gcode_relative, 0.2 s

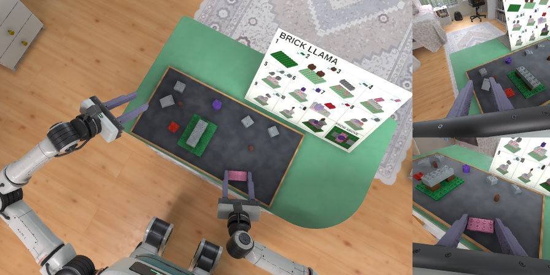R 510 -84 827, 73 26 -63, 34 -94 0, 68. L 585 298 965, 73 -31 -61, -39 -92 0, 41. Camera 418 -13 1877, 16 8 -98, 40 -92 -1

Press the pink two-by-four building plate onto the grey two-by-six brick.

T1 G91 G1 X0.0 Y0.0 Z0.0 A0.0 B0.0 C0.0 S52.4
